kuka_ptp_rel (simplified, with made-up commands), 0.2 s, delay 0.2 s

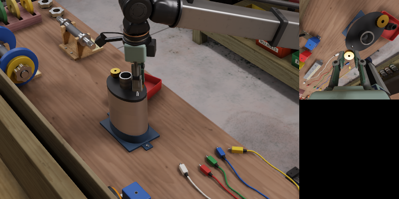R joints 23 108 257 257 0 -108 -159, 901 -368 222, 0 0 -100, -70 -71 0, 27. Torso joints 598. Camera 1491 504 1011, -45 -63 -63, -80 60 -2

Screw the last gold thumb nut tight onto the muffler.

PTP_REL {A1 -0.09, A2 -0.10, A3 -0.9, A4 -0.9, A5 -0.34, A6 0.40, A7 -0.26}
GRIP(23.2)
